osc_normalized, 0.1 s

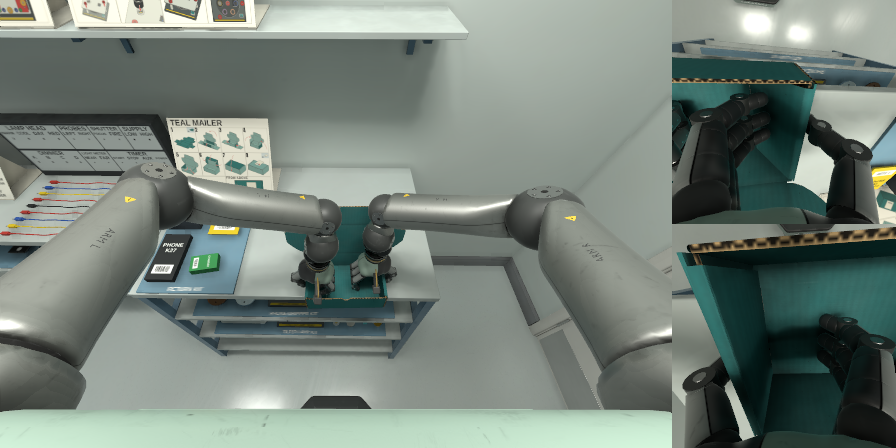R 506 -111 872, 0 -4 -100, -4 100 -4, 76, tips 0 -47 145, 23 46 147, 0 46 147, -23 46 147. L 474 67 910, 7 15 -99, -1 99 15, 32, tips 0 27 143, 23 -26 145, 0 -23 145, -23 -23 145. Base. Head 0 52. Camera 127 -1 1640, 61 0 -79, 0 -100 0

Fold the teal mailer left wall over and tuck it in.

[0.000, 0.000, 0.000, 0.000, 0.000, 0.000, -0.27, 0.000, 0.000, 0.000, 0.000, 0.000, 0.000, 0.000, 0.000, 0.000, 0.000, 0.000, 0.000, -0.001, 0.009, -0.017, -0.025, 0.000, 0.002, 0.53, 0.000, -0.034, -0.008, 0.000, 0.019, -0.008, 0.000, 0.012, -0.002, 0.000, 0.020, -0.001, 0.000, 0.000, 0.000, 0.000, 0.000]
